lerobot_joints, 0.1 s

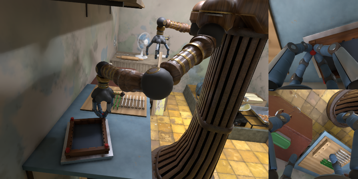R joints 97 83 -86 146 90 -98 -42, 372 -412 298, 0 0 -100, 0 100 0, 157, tips 0 -89 179, 89 0 179, 0 88 179, -88 0 179. L joints 67 75 -106 111 70 -81 12, 586 346 82, 0 0 -100, -81 59 0, 11, tips 0 15 179, 16 0 179, 0 -16 179, -16 -1 179. Torso joints 457. Base. Camera 262 1150 665, 17 -89 -43, -97 -22 8
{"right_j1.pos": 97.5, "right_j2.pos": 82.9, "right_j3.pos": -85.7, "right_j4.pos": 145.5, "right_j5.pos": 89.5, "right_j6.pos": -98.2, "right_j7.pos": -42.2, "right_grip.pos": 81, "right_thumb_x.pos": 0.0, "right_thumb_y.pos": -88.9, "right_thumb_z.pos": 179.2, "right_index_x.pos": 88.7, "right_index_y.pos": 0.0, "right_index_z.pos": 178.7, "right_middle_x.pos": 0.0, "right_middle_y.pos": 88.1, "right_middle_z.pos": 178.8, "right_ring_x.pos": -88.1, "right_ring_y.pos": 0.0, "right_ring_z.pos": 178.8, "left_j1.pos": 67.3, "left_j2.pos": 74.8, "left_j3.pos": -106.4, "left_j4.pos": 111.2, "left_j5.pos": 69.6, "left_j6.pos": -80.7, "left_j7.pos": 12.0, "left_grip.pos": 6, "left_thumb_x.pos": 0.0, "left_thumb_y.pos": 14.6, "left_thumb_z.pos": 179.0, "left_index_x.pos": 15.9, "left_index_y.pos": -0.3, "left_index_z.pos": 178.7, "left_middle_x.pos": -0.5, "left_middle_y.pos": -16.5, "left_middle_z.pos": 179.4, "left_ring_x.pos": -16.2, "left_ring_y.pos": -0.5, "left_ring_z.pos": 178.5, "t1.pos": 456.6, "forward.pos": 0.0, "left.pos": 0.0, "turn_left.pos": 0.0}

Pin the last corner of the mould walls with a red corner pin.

{"right_j1.pos": 97.4, "right_j2.pos": 83.0, "right_j3.pos": -85.6, "right_j4.pos": 145.5, "right_j5.pos": 89.6, "right_j6.pos": -98.2, "right_j7.pos": -42.2, "right_grip.pos": 81, "right_thumb_x.pos": 0.0, "right_thumb_y.pos": -89.3, "right_thumb_z.pos": 179.6, "right_index_x.pos": 89.1, "right_index_y.pos": 0.0, "right_index_z.pos": 178.7, "right_middle_x.pos": 0.0, "right_middle_y.pos": 88.4, "right_middle_z.pos": 178.7, "right_ring_x.pos": -88.4, "right_ring_y.pos": 0.0, "right_ring_z.pos": 178.7, "left_j1.pos": 67.1, "left_j2.pos": 75.1, "left_j3.pos": -107.1, "left_j4.pos": 110.9, "left_j5.pos": 69.6, "left_j6.pos": -79.8, "left_j7.pos": 12.1, "left_grip.pos": 0, "left_thumb_x.pos": 0.0, "left_thumb_y.pos": 3.7, "left_thumb_z.pos": 173.1, "left_index_x.pos": 5.9, "left_index_y.pos": -0.3, "left_index_z.pos": 173.6, "left_middle_x.pos": -0.3, "left_middle_y.pos": -0.5, "left_middle_z.pos": 170.4, "left_ring_x.pos": -8.0, "left_ring_y.pos": -1.3, "left_ring_z.pos": 174.3, "t1.pos": 456.2, "forward.pos": 0.0, "left.pos": -0.1, "turn_left.pos": 0.0}
